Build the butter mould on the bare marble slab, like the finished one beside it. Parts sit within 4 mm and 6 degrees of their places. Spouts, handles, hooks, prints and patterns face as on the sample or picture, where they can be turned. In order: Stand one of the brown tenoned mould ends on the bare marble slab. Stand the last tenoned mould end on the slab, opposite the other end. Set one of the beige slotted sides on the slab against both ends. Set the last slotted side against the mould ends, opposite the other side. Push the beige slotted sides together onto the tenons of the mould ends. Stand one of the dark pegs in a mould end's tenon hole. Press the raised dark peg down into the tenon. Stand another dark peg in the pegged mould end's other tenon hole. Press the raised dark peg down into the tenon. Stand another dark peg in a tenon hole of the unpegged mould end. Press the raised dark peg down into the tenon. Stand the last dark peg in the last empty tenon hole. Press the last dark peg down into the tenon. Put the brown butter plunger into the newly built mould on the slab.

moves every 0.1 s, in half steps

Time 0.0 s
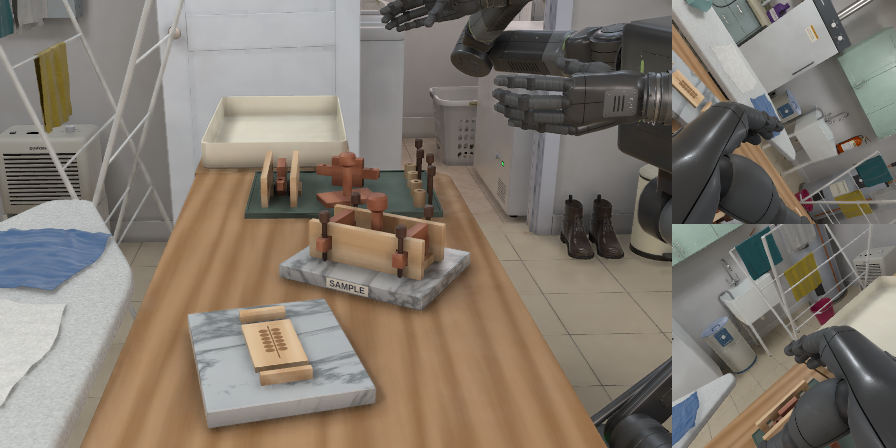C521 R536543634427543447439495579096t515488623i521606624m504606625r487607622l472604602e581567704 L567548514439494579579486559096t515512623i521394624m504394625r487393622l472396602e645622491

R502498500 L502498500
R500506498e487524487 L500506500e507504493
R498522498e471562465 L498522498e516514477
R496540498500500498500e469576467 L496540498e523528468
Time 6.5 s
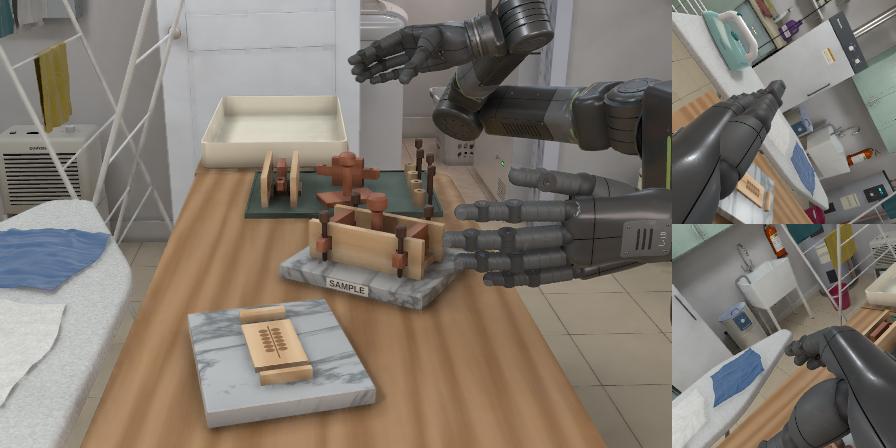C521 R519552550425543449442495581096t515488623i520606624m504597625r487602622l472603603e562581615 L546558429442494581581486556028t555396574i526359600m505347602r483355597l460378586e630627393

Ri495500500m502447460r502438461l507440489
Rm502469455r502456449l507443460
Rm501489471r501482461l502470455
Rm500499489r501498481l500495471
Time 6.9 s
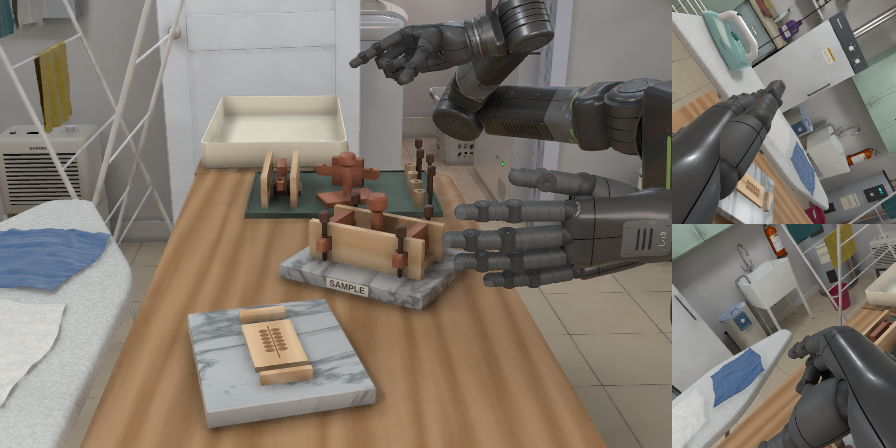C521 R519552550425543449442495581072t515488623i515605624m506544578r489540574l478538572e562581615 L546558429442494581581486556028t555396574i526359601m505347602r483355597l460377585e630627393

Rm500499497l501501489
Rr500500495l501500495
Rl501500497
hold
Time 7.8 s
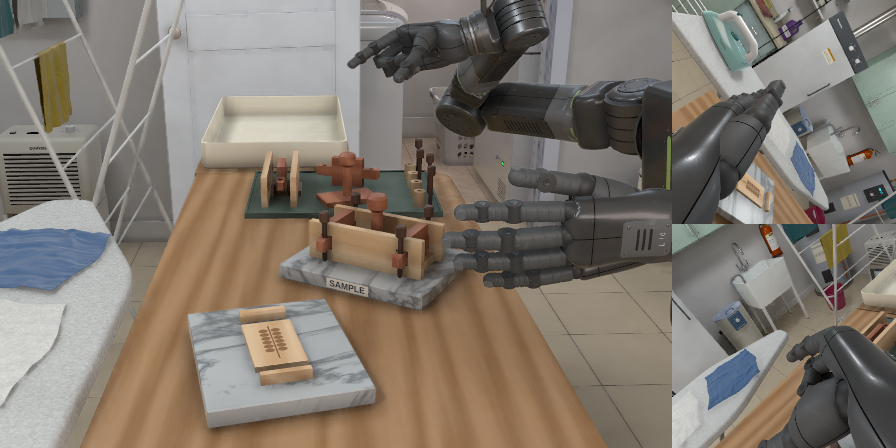C521 R518552554425546452444496583064t515492624i515598625m506543575r490540566l479539560e565578618 L546558429442494581581486556028t555396574i526359601m505347602r483355597l460377585e630627393

R464496576506516479500t500506500e549462544
R458496590508518477500t500503500e547468538
R452494596507520475500t500503501i500495501m500500499e533478526
R449494601509522474500t500501500i500499500
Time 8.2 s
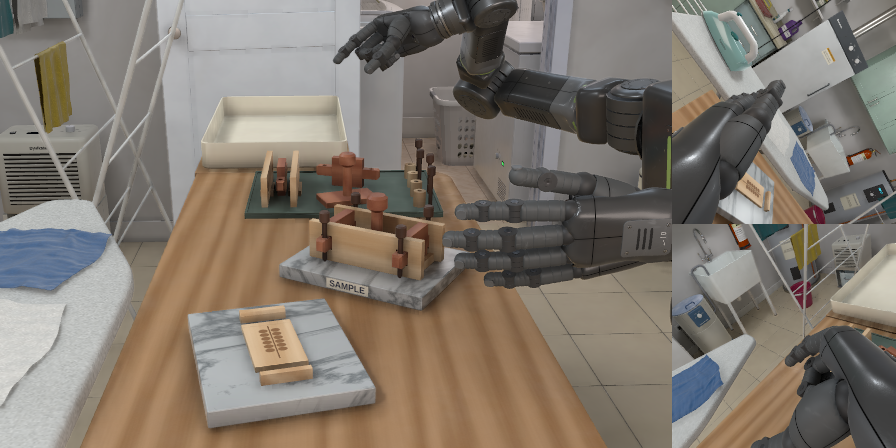C521 R510552571428559462453500588055t515499625i515593626m506543574r490540566l479539560e573572626 L546558429442494581581486556028t555396574i526359601m505347602r483355597l460377585e630627393

R449494601508522472500i500501500
R449496599508522472500
R447496600509522474500m500500501
R448500597509522474500
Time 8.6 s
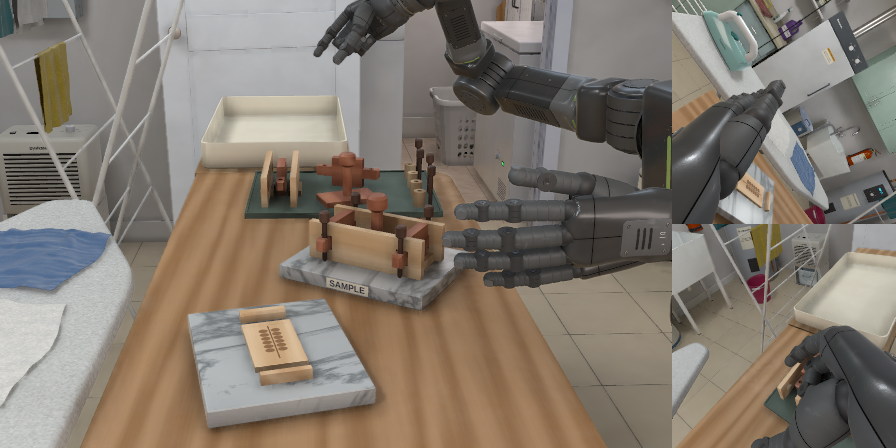C521 R499552591436573475467503594054t515499624i515594626m506543574r490540566l479539560e572571625 L546558429442494581581486557028t555396574i526359601m505347602r483355597l460377585e630627393

R449504599509522474500
R448514597509522474500
R450524597509522476500e483488486
R452540590509520476500
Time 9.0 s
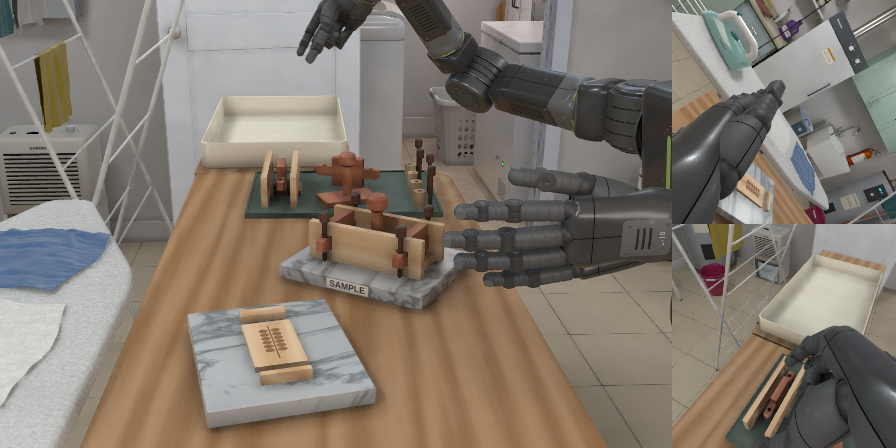C521 R489556611448585488481502598055t515499624i515594626m506543575r490540566l479539560e568569622 L546558429442494581581486557028t555396574i526359601m505347602r483355597l460377585e630627393

R457552584508518479500
R460568575509516481500
R466580567507516483500
R472592552506514486500
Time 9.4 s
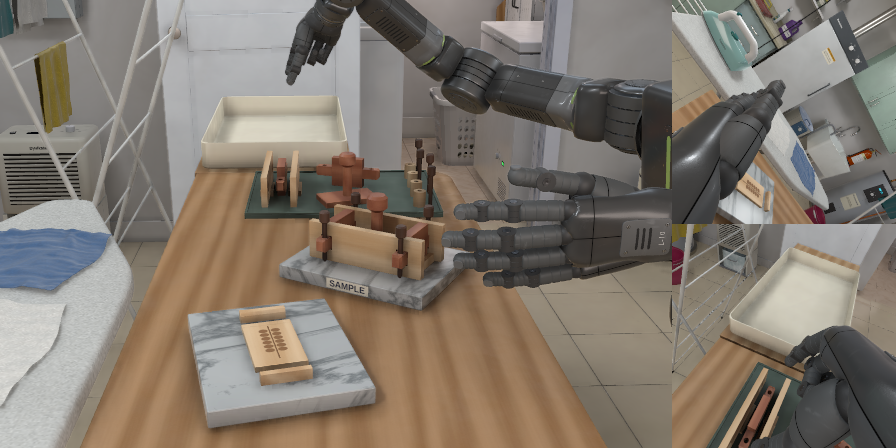C521 R482569627460592497492500600055t515499624i515594626m506543575r490540566l479539560e566570620 L546558429442494581581486557028t555396574i526359601m505347602r483355597l460377585e630627393

R477598541505510488500
R483600528505508490500e510528505
R490598522504506493500e513526509
R498588513503506495500
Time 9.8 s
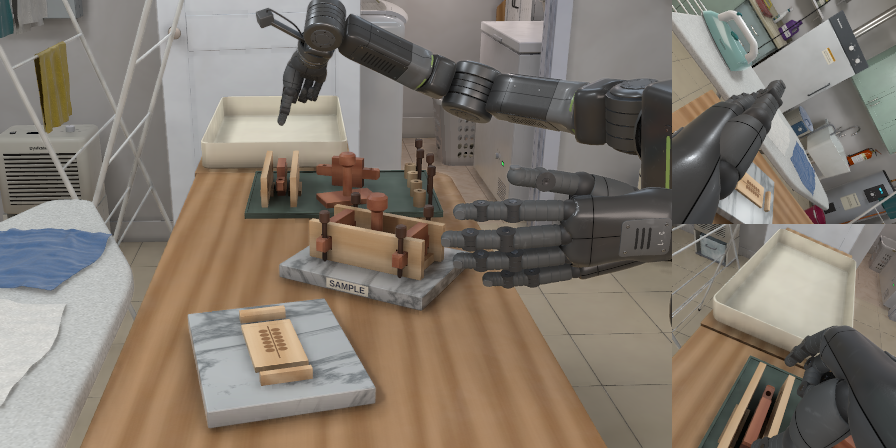C521 R478589634467594502498497600055t515499624i515594626m506543575r490540566l479539560e567575620 L546558429442494581581486557028t555396574i526359601m505347602r483355597l460377585e630627393

R500574506
R500560500
R502546499499502498500
R502526499
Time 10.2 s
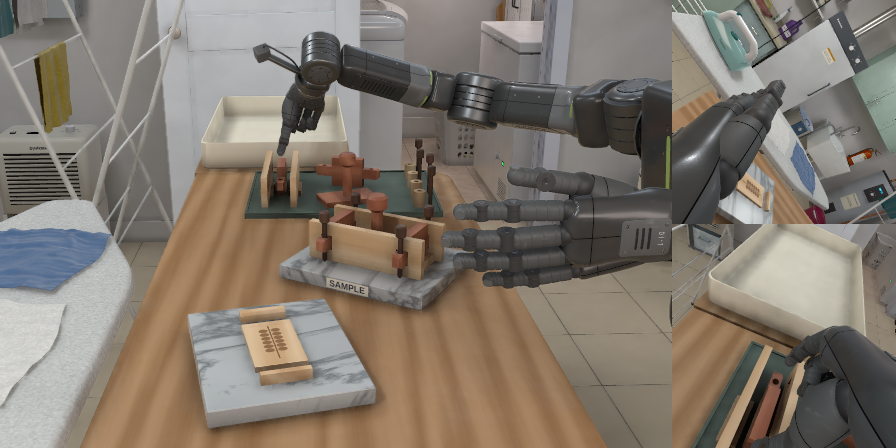C521 R478602635469595503500497600055t515499624i515594626m506543575r490540566l479539560e568579621 L546558429442494581581486556028t555396574i526359601m505347602r483355597l460377585e630627393

R501508498
hold
hold
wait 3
R504494499
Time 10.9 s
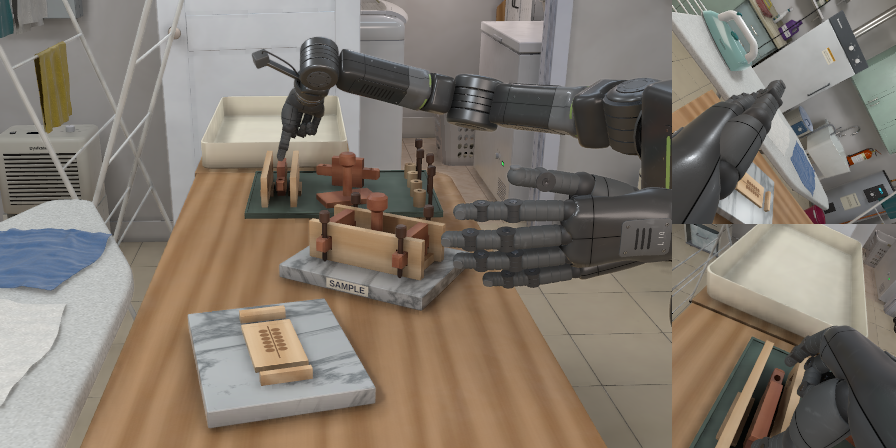C521 R477604635469595503500497600055t515499624i515594626m506543575r490540566l479539560e568580621 L546558429442494581581486556028t555396574i526359601m505347602r483355597l460377585e630627393

R506492498
hold
hold
hold
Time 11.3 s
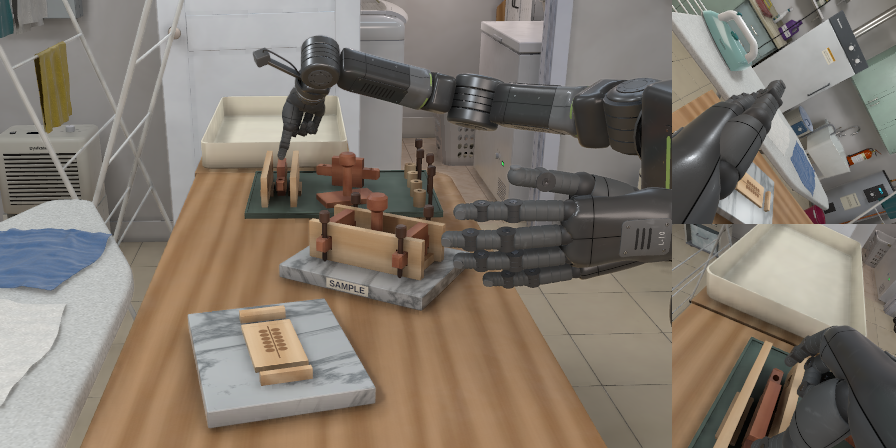C521 R478603635469595503500497600055t515499624i515594626m506543575r490540566l479539560e568579621 L546558429442494581581486556028t555396574i526359601m505347602r483355597l460377585e630627393

R499510498502500501500
R497524497
R499532496
R501530498
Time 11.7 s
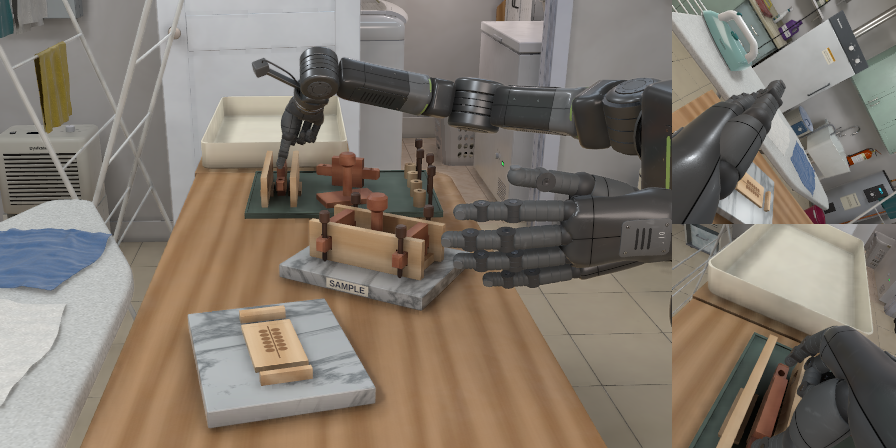C521 R477608635469595504500496600055t515499624i515594626m506543575r490540566l479539560e568581621 L546558429442494581581486556028t555396574i526359601m505347602r483355597l460377585e630627393

R502522499
R502516499
hold
hold
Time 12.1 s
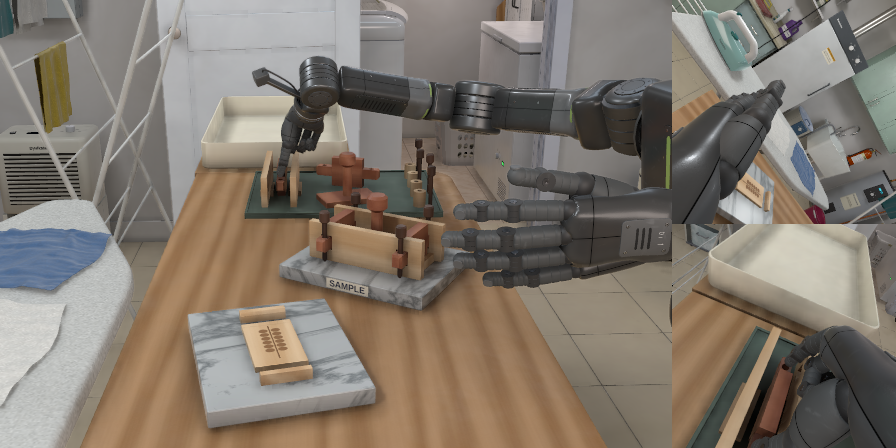C521 R477612635469595504500496600055t515499624i515594626m506543575r490540566l479539560e569582622 L546558429442494581581486556028t555396574i526359601m505347602r483355597l460377585e630627393

hold
hold
Re501484504
hold
Re506476506
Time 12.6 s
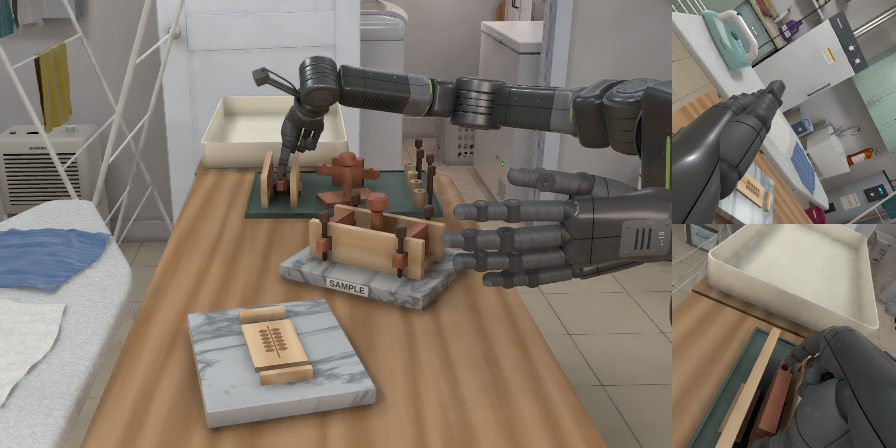C521 R477612635469595504500496600055t515499624i515594626m506543575r490540566l479539560e569580622 L546558429442494581581486556028t555396574i526359601m505347602r483355597l460377585e630627393

Re504474505
Re504472505
hold
Re501486502
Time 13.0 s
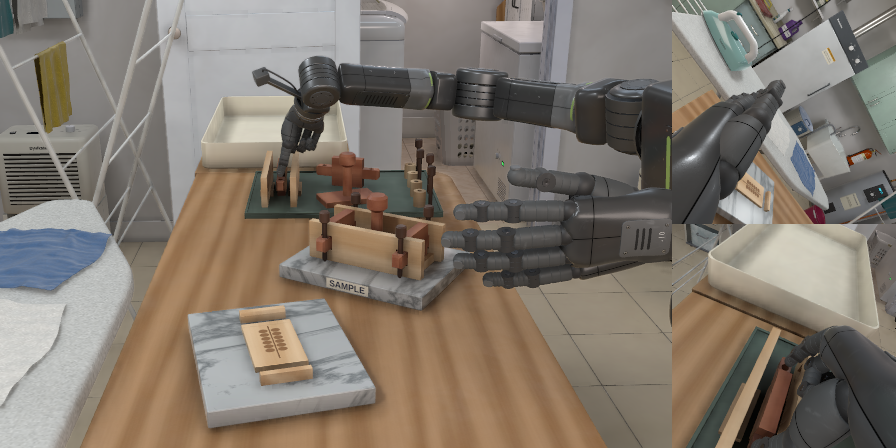C521 R477612635469595504500496600055t515499624i515594626m506543575r490540566l479539560e570576623 L546558429442494581581486556028t555396574i526359601m505347602r483355597l460377585e629627393

hold
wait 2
Rt500503500i500498500
Rt500505500i500496500
Ri500496500
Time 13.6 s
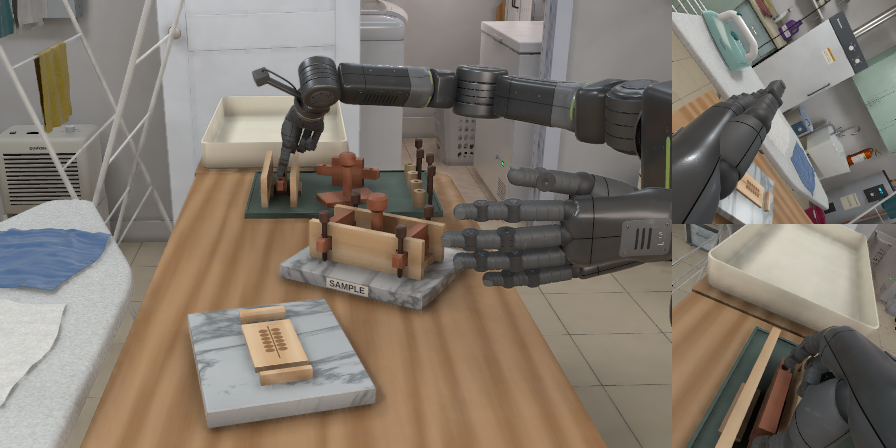C521 R477612635469595504500496600050t516503624i515591626m506543575r490540566l479539560e570575623 L546558429442494581581486556028t555396574i526359601m505347602r483355597l460377585e629627393

Rt500505500i500496500
Rt500505500i500496500
Rt500505500i500496500
Rt500504500i500496500
Rt500504500i500496500
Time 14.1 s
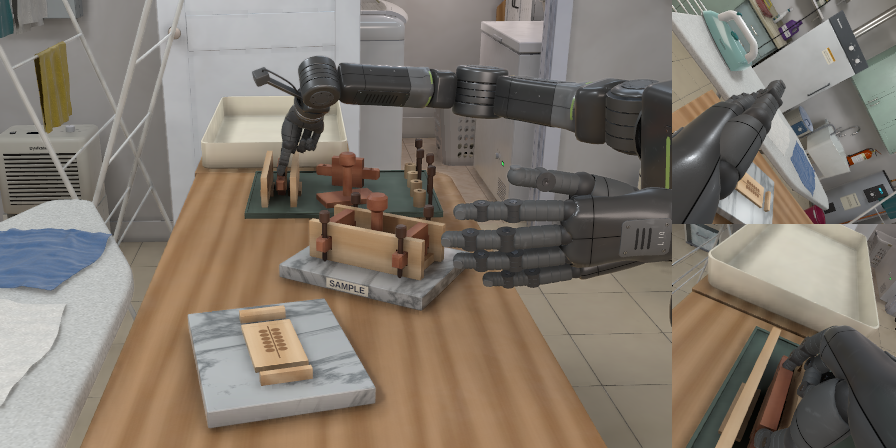C521 R477612635469595504500496600041t515509624i515586625m506543575r490540566l479539560e570575623 L546558429442494581581486556028t555396574i526359601m505347602r483355597l460377585e629627393

Rt500504500i500496500
Rt500503500m500500499
Rt500508500i500492500m500500497r500501498l500500498
Rt500514499i501486499r500500497l501500497
R502492499m500500497
R504466499t500515499i501485499m500500497r500500497l501501497
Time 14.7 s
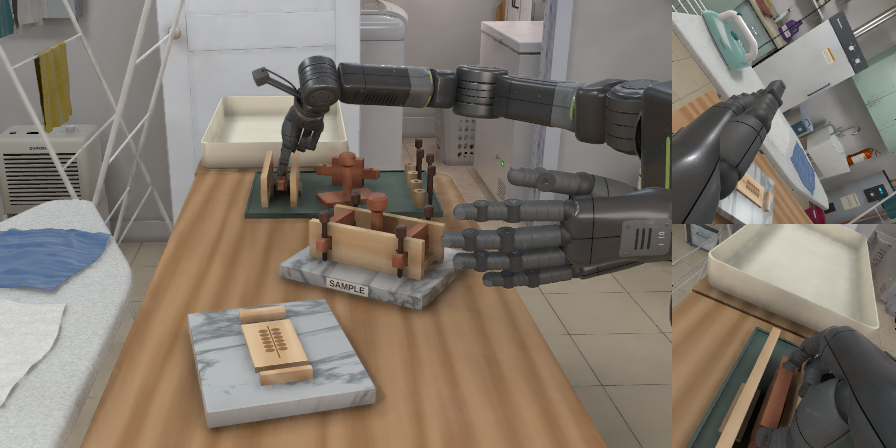C521 R477611635469595504500496600039t515510624i515584625m506543571r490540563l479539557e570575623 L546558429442494581581486556028t555396574i526359601m505347602r483355597l460377585e629627393

R503434497t501515499m500500497r500500497
R504412493500498500500m500500497l500500498
R503412482500494500500m500500497r500500497l500500498
R506430450500486500500
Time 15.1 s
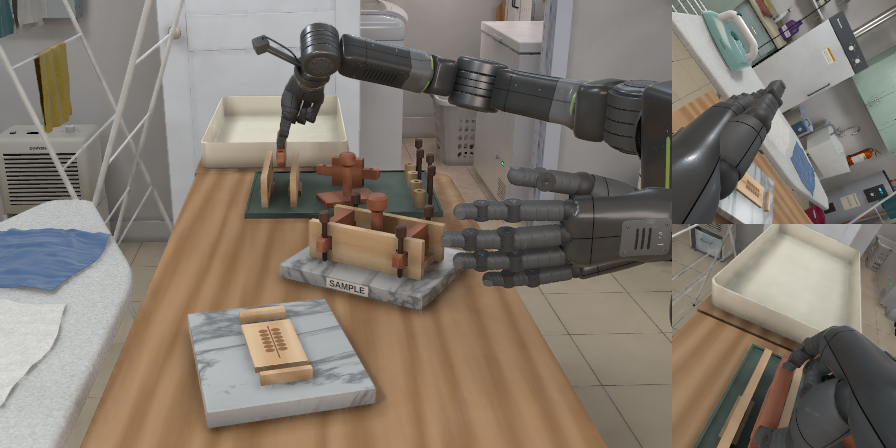C521 R477596633469595503497497600039t515510625i515584625m506543567r490540560l479540554e569571622 L546558429442494581581486556028t555396574i526359601m505347602r483355597l460377585e629627393

R507452414500476500500m500500497r500501497l500501498
R509470391500468500500
R511478384500466500500m500500497r500501498l500501498e497494497
R511486384500466500500e497494497
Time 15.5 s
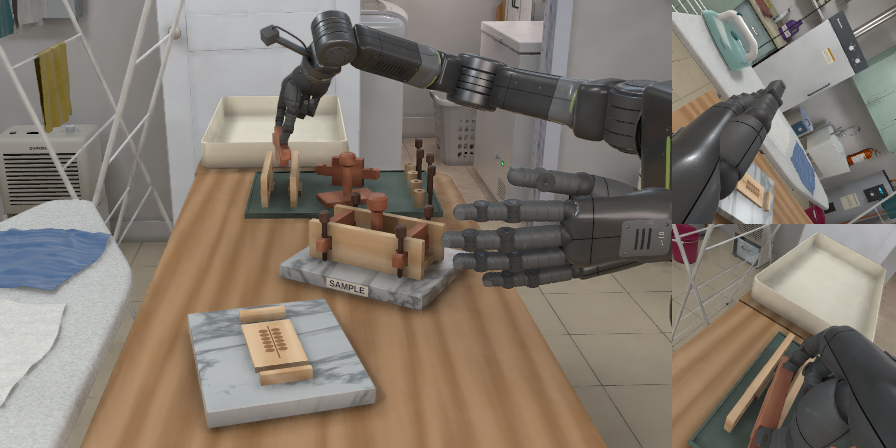C521 R479590612469595496477496597039t515510625i515584625m506544564r490541557l478541552e568570622 L546558429442494582581486556028t555396574i526359601m505347602r483355597l460377585e629627393

R511488384500466500500
R509492384500466500500m500501499r500501499l500501499
R509490384500466500500
R509492384500466500500
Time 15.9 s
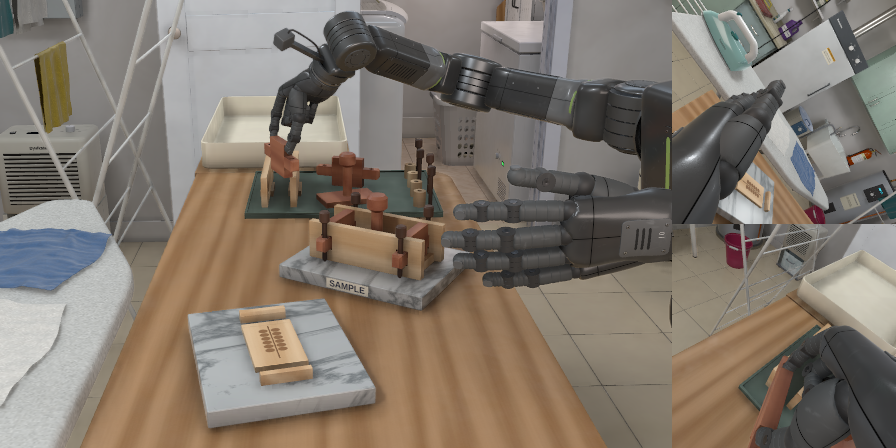C521 R480589589470595490455496589039t515510625i515584625m506544563r490542556l478542551e565570619 L546558429442494581581486556028t555396574i526359601m505347602r483355597l460377585e629627393

R509492386500466500500m500501500r500502499e476496476
R508494383498464499500e473496473
R509494384498466499500e472496471
R509496386500466500500e468498464
